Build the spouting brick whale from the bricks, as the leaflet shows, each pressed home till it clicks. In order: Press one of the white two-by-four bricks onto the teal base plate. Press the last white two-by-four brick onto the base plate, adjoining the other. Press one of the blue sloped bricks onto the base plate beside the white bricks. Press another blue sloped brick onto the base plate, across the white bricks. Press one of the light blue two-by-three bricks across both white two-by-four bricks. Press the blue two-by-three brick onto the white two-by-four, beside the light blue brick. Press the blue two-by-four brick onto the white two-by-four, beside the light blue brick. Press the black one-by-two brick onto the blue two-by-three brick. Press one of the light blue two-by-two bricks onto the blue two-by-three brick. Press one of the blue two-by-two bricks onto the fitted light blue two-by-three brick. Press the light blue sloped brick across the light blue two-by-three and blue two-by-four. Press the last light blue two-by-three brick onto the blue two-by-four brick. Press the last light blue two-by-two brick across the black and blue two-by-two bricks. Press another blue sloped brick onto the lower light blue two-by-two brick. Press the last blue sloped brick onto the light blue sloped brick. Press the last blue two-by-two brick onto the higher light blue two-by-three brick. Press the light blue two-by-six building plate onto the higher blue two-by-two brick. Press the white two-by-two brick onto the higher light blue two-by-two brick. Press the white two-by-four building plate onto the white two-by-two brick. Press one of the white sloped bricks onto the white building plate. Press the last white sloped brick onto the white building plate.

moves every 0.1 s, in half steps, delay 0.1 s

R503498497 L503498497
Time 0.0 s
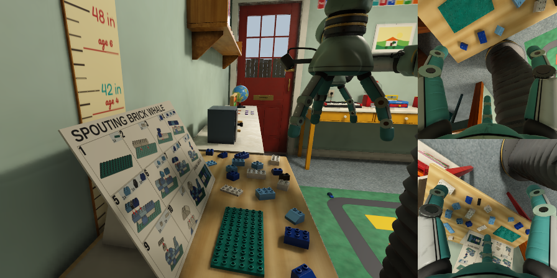C516 R589531419500600500486500401142t500418647i571541647m429541647e626489476 L556524348500600500513500599142t500582647i571459647m429459647e562474278

B500500506
B500500521
R500496497 B500500539
B500500549
B500500547
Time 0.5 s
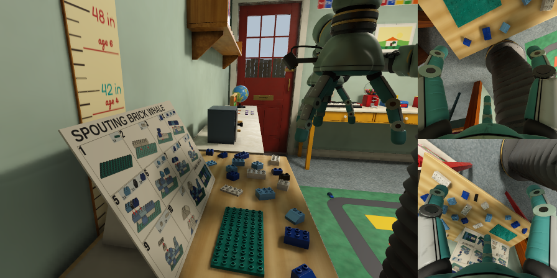C516 R584531414500600500494500400142t500418647i571541647m429541647e619489474 L556524340500600499506501600142t500582647i571459647m429459647e565474273

B500500534
hold
hold
R504498502
hold
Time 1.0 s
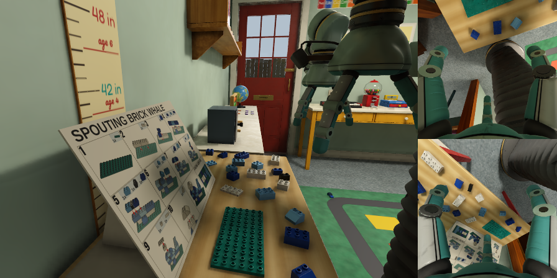C516 R578530407500600500501500400142t500418647i571541647m429541647e606489468 L557524331500600500499500600142t500582647i571459647m429459647e572474263

hold
hold
hold
Re504480502 Le498502504
Re507462502
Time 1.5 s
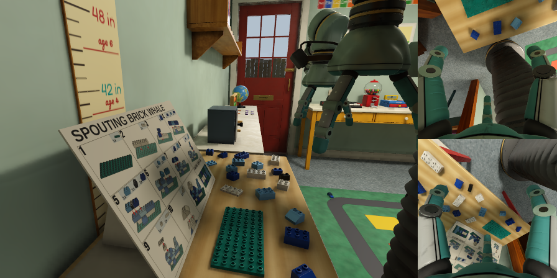C516 R578531406500600500501500400142t500418647i571541647m429541647e606488468 L556524331500600500499500600142t500582647i571459647m429459647e572474263

Re510448502
Re510450502
Re510452502
Re510450500
Re510446497
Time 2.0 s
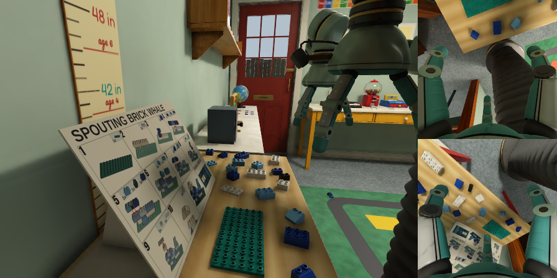C516 R578530407500600500501500400142t500418647i571541647m429541647e609477469 L556524331500600500499500600142t500582647i571459647m429459647e572474263

Re510448497
Re509444492
Re508444491
Re508442488
Re507440484
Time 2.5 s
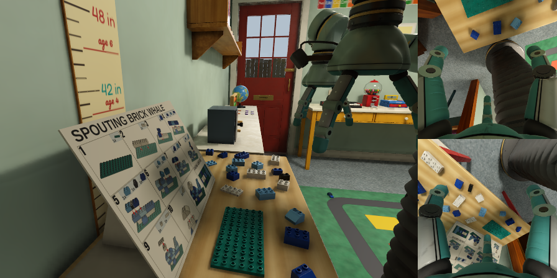C516 R578531407500600500501500400142t500418647i571541647m429541647e611465468 L556524331500600500499500600142t500582647i571459647m429459647e572475263

Re509440482
Re508436478
Re507440476
Re507436474
hold
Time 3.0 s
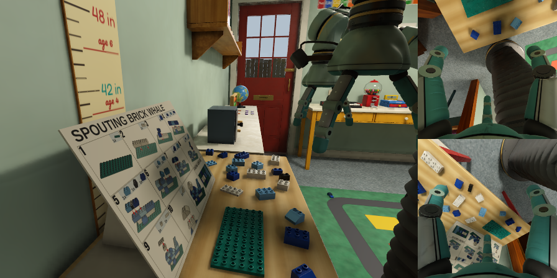C516 R578531407500600500501500400142t500418647i571541647m429541647e613455465 L556524331500600500499500600142t500582647i571459647m429459647e572475263

hold
hold
hold
R491496505500502500500t500505500i496498500m504498500 L504486499
R476496512501506502500t500512500i490494500m510494500e490518503 L506472495
R448502525503510500500i490494500m510494500e479538506 L514450489
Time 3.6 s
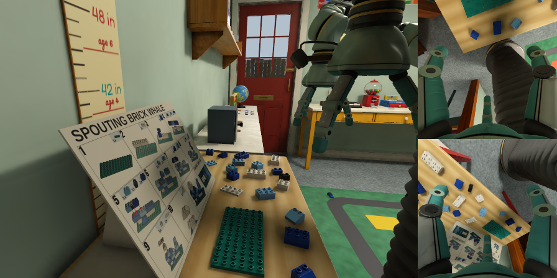C516 R578530407500600500501500400142t500419647i570540647m430540647e614449463 L556524331501600500499500600142t500582647i571459647m429459647e572474263

R422512538503516500500t500510499i491495499m509495499e467560507 L526434478500498500500
R397532548504520499500t500506500i491495500m509495500e454570501 L549424462500494500500
R385554555504524499500t500505500i490495500m510495500e446566490 L571424447500492500500
R387582554506524501500t500505500i490494500m510494500 L588438431500490500500
R397602548504522502500t500506500i490494500m510494500 L596454424500490500500
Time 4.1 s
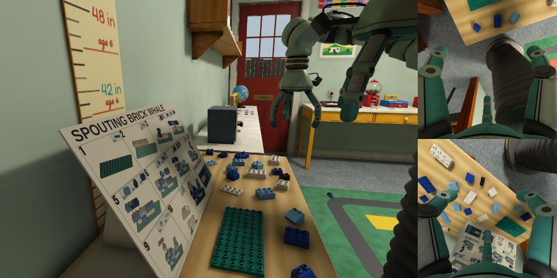C516 R558537416502600502488502401109t500435647i553531647m447531647e605463463 L565509324500600500495500600142t500582647i571459647m429459647e576465255

R418624539504516502500t500507500i490494500m510494500 L593472427502490499500
R437636531503512503500t500508500i490494500m510494500 L581484438500492497500
R460632520503508503500t500509500i490494500m510494500 L560494456500494497500
R478616511t500509500i490494500m510494500 L538500471499496498500
R493584504t500509500i490494500m510494500 L521500485
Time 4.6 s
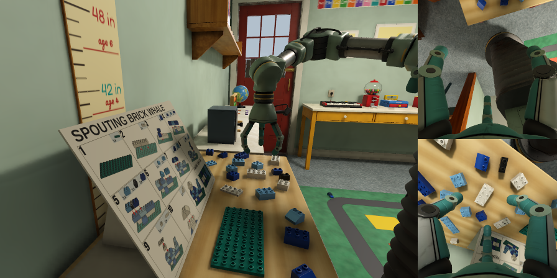C516 R543563424502600504477504403079t500446647i539522647m461522647e595478459 L581505311500600500489500599142t500582647i571459647m429459647e582465243

R499554498t500509500i495497500m505497500
R502524499t500512500i496498500m504498500
R502508499t500512500 L503498497
Rt500507499i488493497m512493497
Rt500502500i499499500m501499500
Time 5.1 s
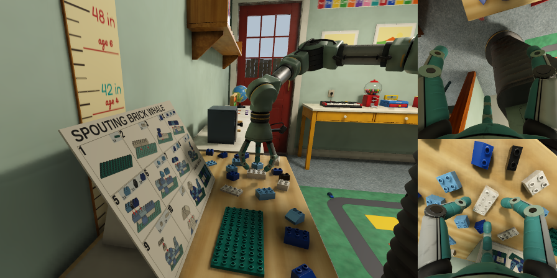C516 R542573425501600504477504403057t500462647i531518647m469518647e594482458 L583505310500600500489500599142t500582647i571459647m429459647e582465243

Rt500502500
Ri505503501m495503501
hold
R503494497
R505494496 L506496498
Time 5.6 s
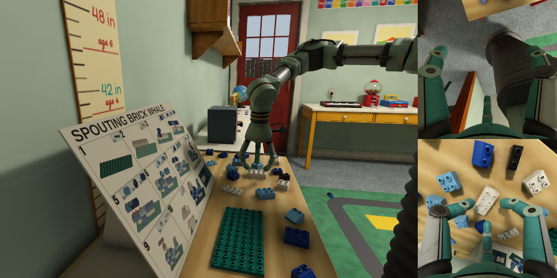C516 R542573425501600504477504403054t500465647i530517647m470517647e594482458 L583505310500600500489500599142t500582647i571459647m429459647e582465243

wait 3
R502496499
hold
R502502499
R502516499e488506489
R502528499
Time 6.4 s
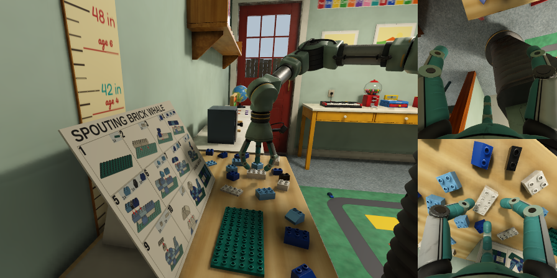C516 R542573424501600504477504403054t500465647i530517647m470517647e594482458 L583505310500600500489500599142t500582647i571459647m429459647e582465243

R502534499
R502528499
R503520500
R502510499
hold
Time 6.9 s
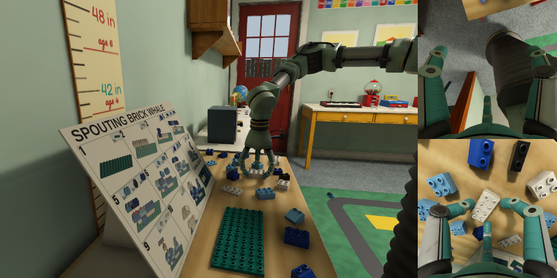C516 R542580425501600504477504403054t500465647i530517647m470517647e592485457 L583505310500600500489500599142t500582647i571459647m429459647e582465243

hold
hold
Rt500505500i496497500m504497500
R503498497
Rt500505500i496497500m504497500
Rt500505500i495498500m505498500
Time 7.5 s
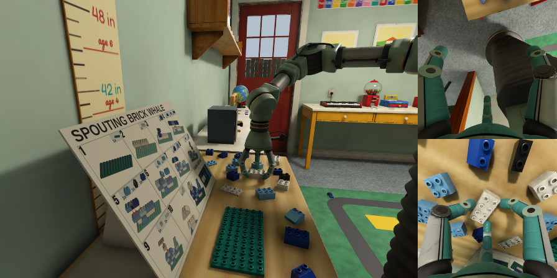C516 R542580424501600504477504403047t500469647i527515647m473516647e592486457 L583505310500600500489500599142t500582647i571459647m429459647e582465243

Rt500500499i495498500m505498500
Ri495497500m500500499
Rt500499500i495496500m499500500
Ri499499499m501498499
Rt500509497i491494495m512493496
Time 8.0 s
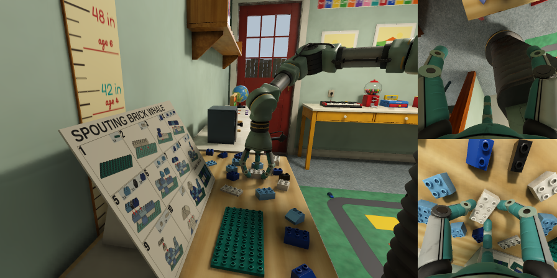C516 R542580424501600504477504403043t500468647i522514647m475515647e592486457 L583505310500600500489500599142t500582647i571459647m429459647e582465243

Rt500519493i481488489m522487490
Rt500525489i474484484m527484484
Ri480485487m520485487
Rt500526489i489485493m510485493
Rt500524490i490486492m510486493
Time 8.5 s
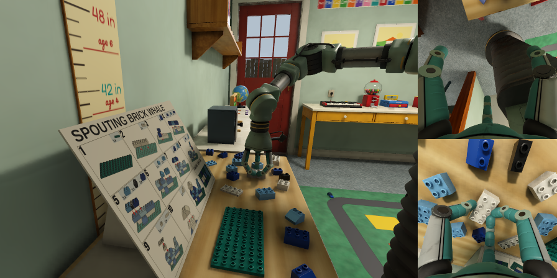C516 R542580424501600504477504403022t500470646i506512640m493512640e592486457 L583505310500600500489500599142t500582647i571459647m429459647e582465243

Rm510486492
hold
hold
R503488500
R502476496
R497464484500490500500
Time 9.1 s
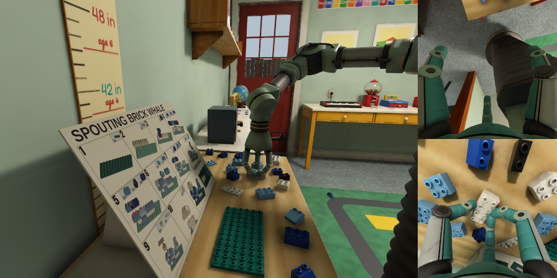C516 R542580424501600504477504403022t500470646i506512641m494512641e593485457 L583505310500600500489500599142t500582647i571459647m429459647e582465243

R492458465500476500500
R484460436497454500500
R476468411497434500500
R471478389497420500500i490485490m510485491
R468484379498412501500
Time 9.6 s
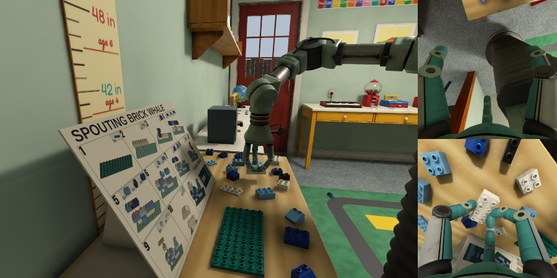C516 R539573413500600503505503400022t500470646i506512641m494512641e587481450 L583505310500600500489500599142t500582647i571459647m429459647e582465243

R467488375498408501500
R466492373497406503500
R467496372497406503500
R468500373498406504500
R469502378500410503500
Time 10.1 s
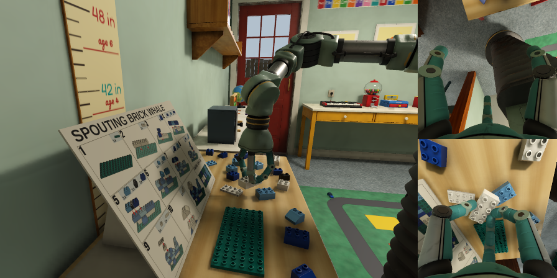C516 R531571387498600500567502426022t500470646i506512641m494511641e575481430 L583505310500600500489500599142t500582647i571459647m429459647e582465243

R470504385501416504500
R474508402500428503500
R479512421498440504500
R487514449500460503500
R494514471500478503500
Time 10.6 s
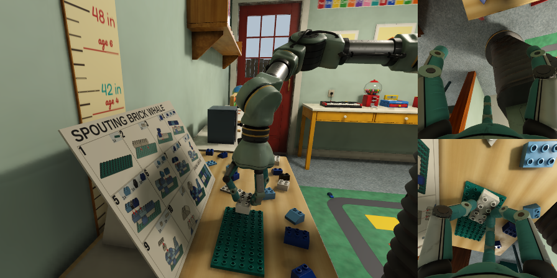C516 R525573365496600499596503472022t500470646i506512641m494511641e569485413 L583505310500600500489500599142t500582647i571459647m429459647e582465243

R500510490
R502504499498498501500
hold
hold
hold
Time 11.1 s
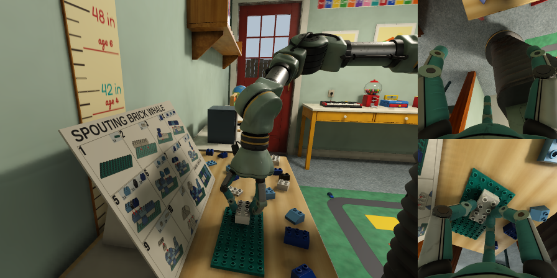C516 R524576362496600498598504479022t500470646i506512641m494511641e569486412 L583505310500600500489500599142t500582647i571459647m429459647e582465243

hold
Ri490484490m509484490
R503498503
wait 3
R503502500
R504506502501498502500
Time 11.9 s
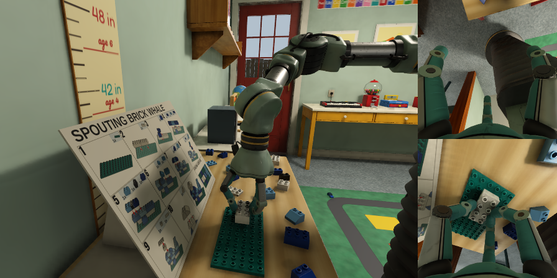C516 R524576363496600498598504478022t500470646i506511641m494511641e569486412 L583505310500600500489500599142t500582647i571459647m429459647e582465243

R504508502
R504508502
R503508500500500500500
R501506502
hold
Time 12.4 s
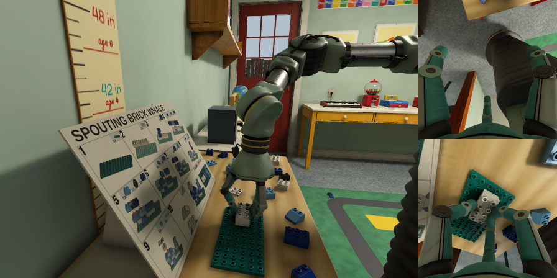C516 R524578363495600499598504479022t500470646i506511641m494511641e569487412 L583505310500600500489500599142t500582647i571459647m429459647e582465243

R503500500
hold
Rt500524491i491483490m509483491
hold
hold
R502500499t500525489i489487491m510487491
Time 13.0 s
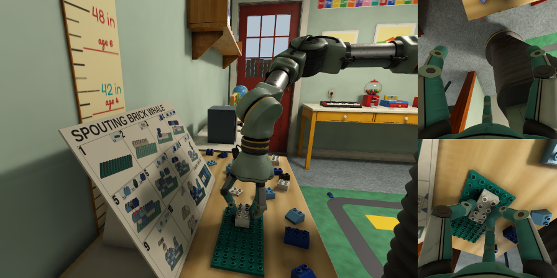C516 R524578363495600499598504479021t500469647i506511641m494511641e569488412 L583505310500600500489500599142t500582647i571459647m429459647e582465243

R500498497
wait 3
R503500500
R504500502
hold
hold
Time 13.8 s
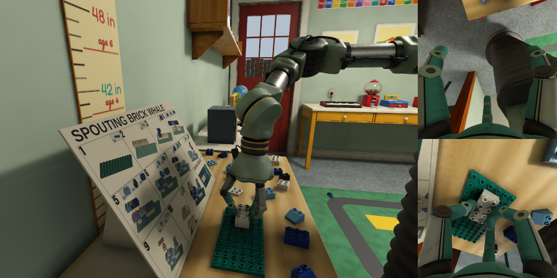C516 R524578363495600498598504479021t500470646i506511641m494511641e568488411 L583505310500600500489500599142t500582647i571459647m429459647e582465243

R504502502
R504504502
R504508502
R504510502
R504512502
R504516502
R504518502
R504520502
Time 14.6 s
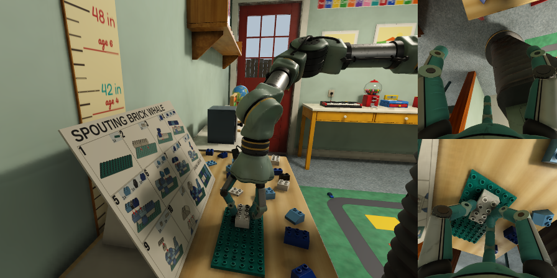C516 R524579363495600498598505479021t500470646i506512641m494512640e568488411 L584505310500600500489500599142t500582647i571459647m429459647e582465243

R504522502
R504524502
hold
hold
hold
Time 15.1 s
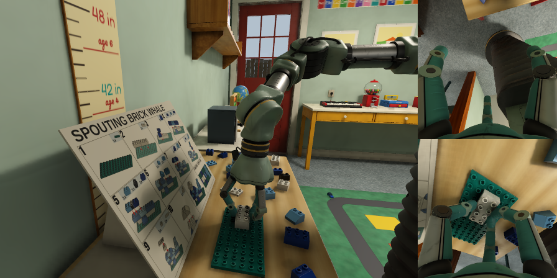C516 R524580363494600498598505479022t500471646i506512641m494512640e568489411 L584505310500600500489500599142t500582647i571459647m429459647e582465243

R505508503t500518494i492489494m507489495
R505498503t500506498i497496498m503496498
R504496502t500499500i501500500m499500500
R504496502t500498500i502501500m499501500
R504496502t500497500i503501500m498502500
R504494502t500496500i504502500m497502500
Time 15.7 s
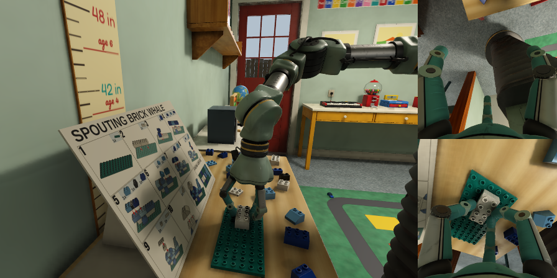C516 R524579363495600499598504479026t500468646i507514641m493513641e568488411 L583505310500600500489500599142t500582647i571459647m429459647e582465243

R504492502t500491500i518507504m483506504
R503490500i520505505m480505505e499494493
R503482500t500497501i518503505m481503505
R504472502t500504500i509500502m490500502
R509464511i504499501m495499501
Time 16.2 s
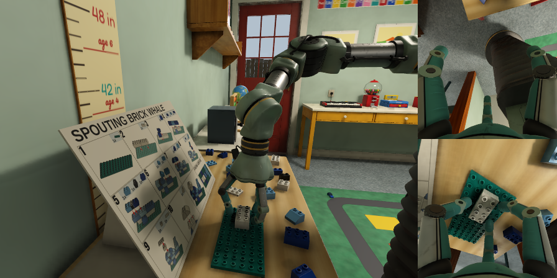C516 R524578363495600498598504479054t500460646i527518646m473518646e568486411 L583505310500600500489500599142t500582647i571459647m429459647e582465243

R514462527t500504500
R530470566500502500500
R551482603502504499500i501500500
R564492631502506499500
R570494639502506499500
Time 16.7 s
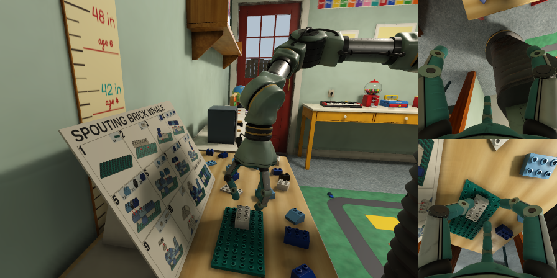C516 R530572374495600499597504478053t500465646i530517646m470517646e573480427 L583505310500600500489500599142t500582647i571459647m429459647e582465243

R570496642502506499500
R571496641
R570498642502506499500e583506620
R571498641502506499500e596518620
R570498642502506499500e604526614
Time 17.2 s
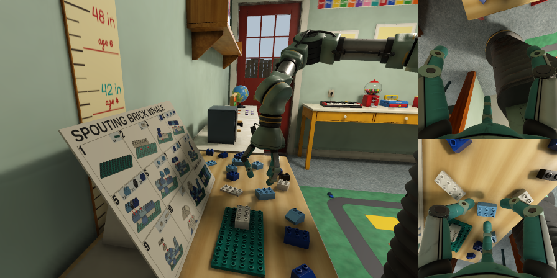C516 R544572405496600500596504474053t500465646i530517646m470517646e590479454 L583505310500600500489500599142t500582647i571459647m429459647e582465243

R570498639502506499500e608530603
R569498640502506499500e617528595
R570500639502506499500
R570502639502506499500
R568500633e616526560
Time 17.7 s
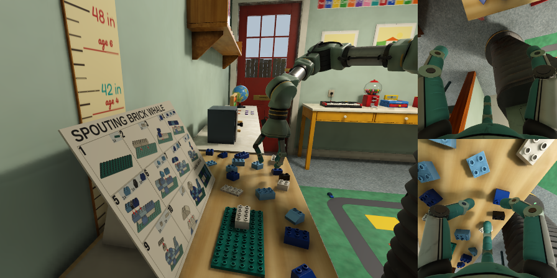C516 R559572435496600500595504470053t500465646i530517646m470517646e616484474 L583505310500600500489500599142t500582647i571459647m429459647e582465243

R561500621503504500500
R552502602503504500500
R537502573
R524502545
R512500521
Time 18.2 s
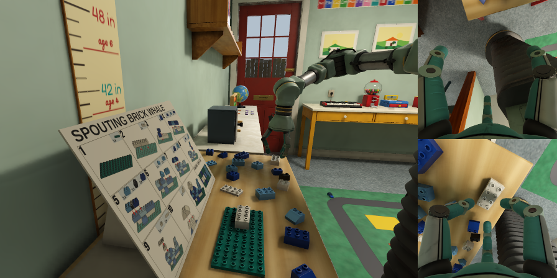C516 R570573458496600501594504467053t500465646i530517646m470517646e634488482 L583505310500600500489500599142t500582647i571459647m429459647e582465243

R506498508
R503496500500502500500
hold
R502496499
R502500499
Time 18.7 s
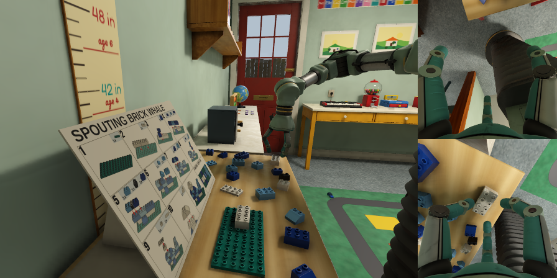C516 R571573460496600501594504466053t500465646i530517646m470517646e635488482 L583505310500600500489500599142t500582647i571459647m429459647e582465243

R502512499
R502524496
R502532496
R503530497
R503524497
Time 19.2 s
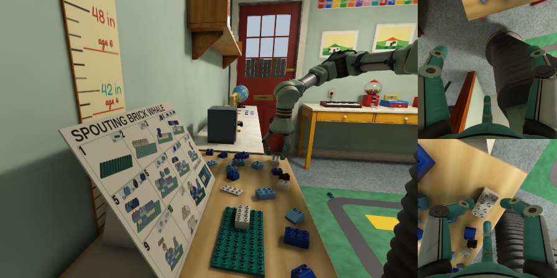C516 R571578460496600501594504466053t500465646i530517646m470517646e634490481 L583505310500600500489500599142t500582647i571459647m429459647e582465243

R502514499
hold
R502500499
hold
Rt500504500i497498500m503499500
Rt500505500i496498500m503498500
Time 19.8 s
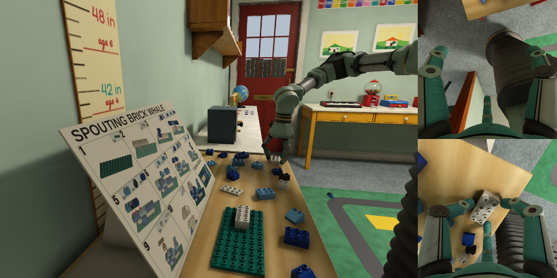C516 R571581460496600501594504466053t500465646i530517646m470517646e633490481 L583505310500600500489500599142t500582647i571459647m429459647e582465243

Rt500505500i496498500
Rt500505500i496498500m503498500
Rt500500501i496498500m503498500
R502498499t500499500i496497500m499500500
Ri496497500
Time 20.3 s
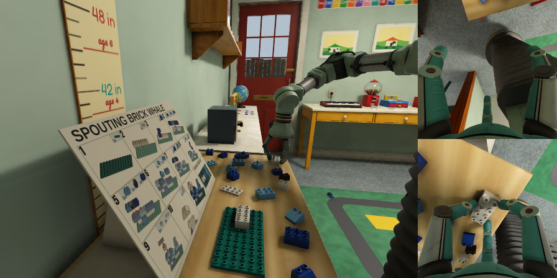C516 R571581460496600501594504466044t500469647i525515647m474515646e633490481 L583505310500600500489500599142t500582647i571459647m429459647e582465243

Ri496497500
Rt500507498i495497498m506497499
Rt500516495i486491493m517490494
Rt500524490i477486486m527485487
Rt500524490i476483485m524485487
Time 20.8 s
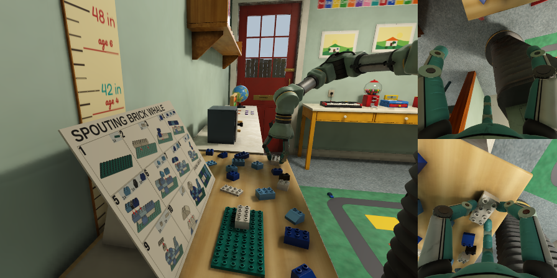C516 R571581460496600501594504466030t500471646i515513644m484513643e633490481 L583505310500600500489500599142t500582647i571459647m429459647e582465243

Rt500526489i483483489m515485491
Ri494482494m504485496
Rt500525489i499482496m500484497
Ri500481495m500483496
hold
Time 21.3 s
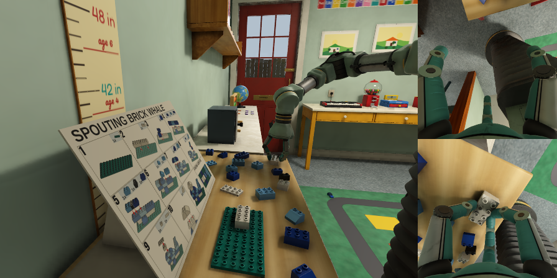C516 R571581460496600501594504466022t500470647i506512641m492512641e633490481 L583505310500600500489500599142t500582647i571459647m429459647e582465243

Rt500526488i501480495m499483496
hold
Ri503479495m497482496
hold
Rt500527488i504479496m496482497
R502496496
Rt500528487i505480496m494481497
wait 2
R502486499
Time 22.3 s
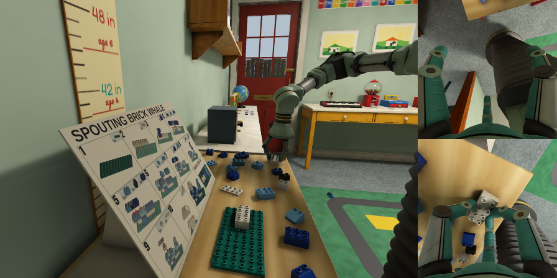C516 R571581460496600501594504466022t500469647i507510641m491510642e633490481 L583505310500600500489500599142t500582647i571459647m429459647e582465243

R501474494
R495460481
R484452459500498500500
R470454426t500529487i505481497m495482497
R456460396500496500500e418478469
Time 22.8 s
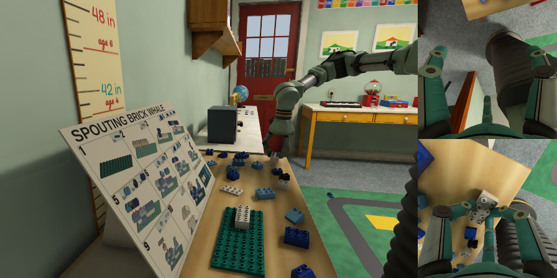C516 R569575456496600501594504467022t500469647i507510641m490510642e631488480 L583505310500600500489500599142t500582647i571459647m429459647e582465243

R446470371500494500500e389478454
R439476356500494500500e375478439
R435480349500494500500e369482426
R436484346498494501500
R436486346498494501500
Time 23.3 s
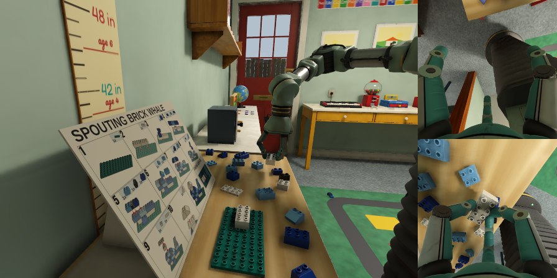C516 R557570428496600501595504470022t500469647i507510642m490510642e606484468 L583505310500600500489500599142t500582647i571459647m429459647e582465243

R437490347498494501500t500530486i506481497
R437492347498494501500
R436494346498494501500
R437494345498494501500
R436496346500494503500
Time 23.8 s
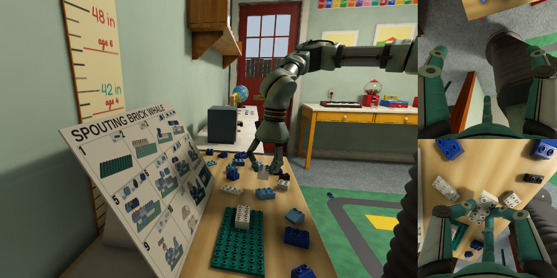C516 R544568399496600501597504474022t500469647i507510642m490510642e587484451 L583505310500600500489500599142t500582647i571459647m429459647e582465243

R437498347500494503500
R437500347500494503500
R439502353498494501500
R444506362498494501500
R450508383
